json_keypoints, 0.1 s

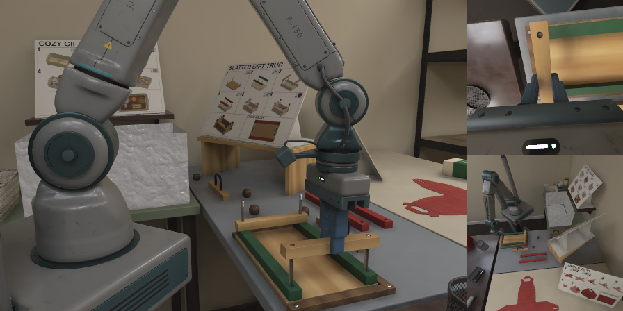R 245 -351 93, -3 1 -100, 70 71 -1, 21. Base. Camera -311 -479 350, 86 47 -20, 48 -88 -2
{"arm": {"points": [248.3, -352.6, 213.2, 230.6, -365.5, 93.4, 259.3, -336.4, 93.0]}, "base": [0.0, 0.0, 0.000]}

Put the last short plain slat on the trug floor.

{"arm": {"points": [247.7, -352.9, 213.7, 237.6, -358.2, 93.8, 251.9, -343.7, 93.7]}}
